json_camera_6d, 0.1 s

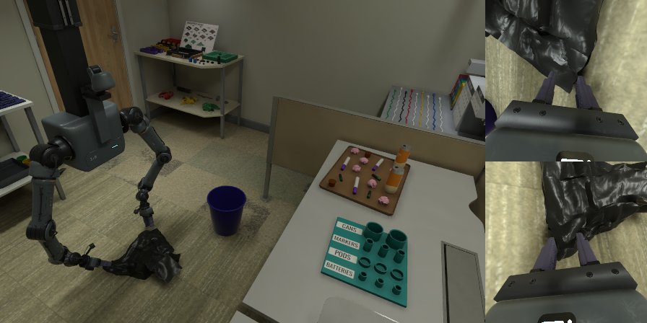R -815 613 1732, 55 36 75, 82 -8 -57, 40. L -646 442 2006, 20 97 14, -82 9 56, 40. Base. Camera 1581, 4 -83 -56
{"right": {"position": [-0.815, 0.613, 1.732], "rotation": [0.145, -0.928, 0.344, 0.820, -0.082, -0.567], "gripper": 0.040}, "left": {"position": [-0.646, 0.442, 2.006], "rotation": [-0.534, 0.230, -0.814, -0.822, 0.086, 0.563], "gripper": 0.040}, "base": [0.000, 0.000, 0.000]}

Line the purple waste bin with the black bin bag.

{"right": {"position": [-0.815, 0.613, 1.732], "rotation": [0.145, -0.928, 0.344, 0.819, -0.083, -0.567], "gripper": 0.040}, "left": {"position": [-0.646, 0.442, 2.006], "rotation": [-0.534, 0.230, -0.814, -0.821, 0.087, 0.564], "gripper": 0.040}, "base": [0.000, 0.000, 0.000]}
